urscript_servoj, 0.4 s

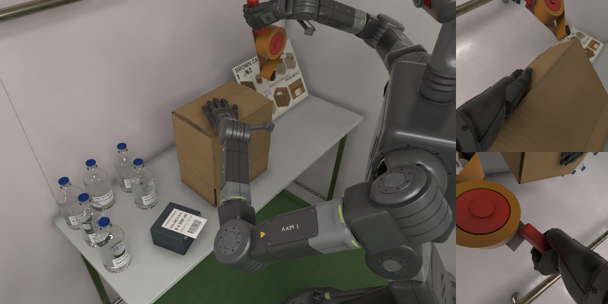R joints 68 76 -45 119 39 -69 -63, 515 -457 1286, 69 -72 2, 61 57 -56, 0, tips -1 46 118, 21 37 88, 7 37 73, -8 31 70, -18 31 79. L joints 52 10 -65 92 33 -43 20, 492 -167 1010, 27 -38 -89, -52 72 -46, 30, tips 56 -104 74, 27 -143 97, 4 -154 102, -18 -144 98, -40 -123 86. Torso joints 378. Base. Camera 120 698 1705, 30 -71 -64, -93 -37 -2
servoj([1.1793, 1.3315, -0.7893, 2.0756, 0.6778, -1.1980, -1.1020]) # right
rq_move(255) # right
set_thumb([-0.001, 0.046, 0.118]) # right
set_index([0.021, 0.037, 0.088]) # right
set_middle([0.007, 0.037, 0.073]) # right
set_ring([-0.008, 0.031, 0.070]) # right
set_little([-0.018, 0.031, 0.079]) # right
servoj([0.9125, 0.1711, -1.1272, 1.6080, 0.5760, -0.7495, 0.3536]) # left
rq_move(176) # left
set_thumb([0.056, -0.104, 0.074]) # left
set_index([0.027, -0.143, 0.097]) # left
set_middle([0.004, -0.154, 0.102]) # left
set_ring([-0.018, -0.144, 0.098]) # left
set_little([-0.040, -0.123, 0.086]) # left
set_torso([0.378])
set_base([0.000, 0.000, 0.0000])

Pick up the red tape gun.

servoj([1.1858, 1.3315, -0.7868, 2.0757, 0.6902, -1.2083, -1.1127]) # right
set_thumb([0.001, 0.058, 0.114]) # right
set_index([0.019, 0.030, 0.083]) # right
set_middle([0.005, 0.033, 0.072]) # right
set_ring([-0.010, 0.033, 0.065]) # right
set_little([-0.015, 0.029, 0.073]) # right
servoj([0.9122, 0.1736, -1.1313, 1.6085, 0.5794, -0.7528, 0.3504]) # left
rq_move(181) # left
set_index([0.027, -0.139, 0.102]) # left
set_little([-0.040, -0.124, 0.085]) # left
set_base([0.000, 0.000, 0.0002])
